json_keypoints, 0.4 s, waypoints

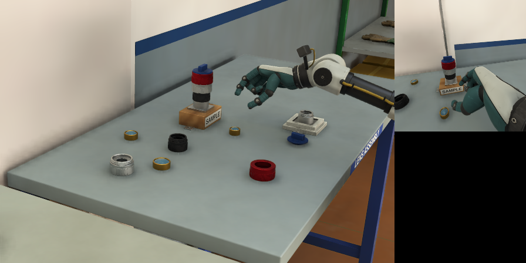R 662 -219 84, 57 46 -68, 78 -55 29, 27, tips 15 18 124, 15 76 125, 6 44 74, -10 40 66, -22 39 60. Base. Camera 223 1235 575, 34 -87 -36, -92 -38 4
{"arm": {"points": [593.1, -274.1, 165.7, 643.5, -206.1, 77.4, 680.3, -232.0, 91.0], "thumb": [15.0, 17.6, 124.2], "index": [14.8, 75.8, 125.0], "middle": [6.1, 43.5, 74.5], "ring": [-9.9, 39.7, 65.9], "little": [-21.5, 39.4, 59.7]}, "base": [0.0, 0.0, 0.000]}

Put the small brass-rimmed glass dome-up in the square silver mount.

{"arm": {"points": [611.9, -272.1, 126.6, 636.5, -183.6, 45.8, 677.2, -207.2, 46.0], "thumb": [15.1, 17.3, 124.2], "index": [14.6, 75.9, 125.0], "middle": [6.1, 43.4, 74.8], "ring": [-9.9, 39.7, 66.0], "little": [-21.3, 39.5, 59.8]}}
